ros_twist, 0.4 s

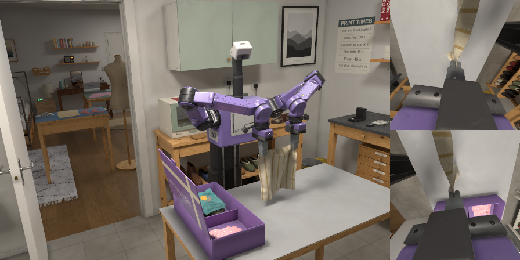R 432 -110 277, 0 7 -100, 100 0 0, 2. L 434 82 277, 0 0 -100, -100 0 0, 2. Base. Camera 1524 -966 786, -87 40 -27, 43 90 -5

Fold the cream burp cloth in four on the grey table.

right_twist: {linear: {x: -0.053, y: 0.007, z: -0.016}, angular: {x: -0.05, y: -0.01, z: 0.00}}
right_gripper: {position: 0.000}
left_twist: {linear: {x: -0.052, y: 0.011, z: -0.019}, angular: {x: 0.13, y: 0.00, z: 0.00}}
left_gripper: {position: 0.000}
cmd_vel: {linear: {x: 0.000, y: 0.000}, angular: {z: 0.000}}
